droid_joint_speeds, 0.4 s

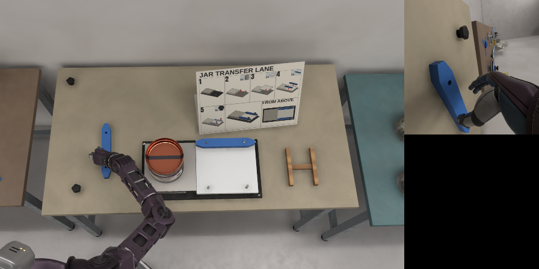R joints 35 30 -55 74 73 -31 -87, 566 -82 42, 63 0 -78, 0 100 0, 53, tips 13 7 104, 19 72 106, 5 72 105, -8 34 55, -18 32 50. Torso joints 829. Base. Camera -5 -386 1608, 37 -5 -93, -8 -100 3

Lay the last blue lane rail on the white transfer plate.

[0.08, -0.30, 0.11, -0.70, 0.56, -0.02, -0.86, 0.34, 0.000, 0.000, 0.000, 0.000, 0.000, 0.000, 0.000, 0.000, 0.000, 0.000, 0.000, 0.000, 0.000, 0.000, 0.000, 0.000, 0.000, 0.000, 0.000]
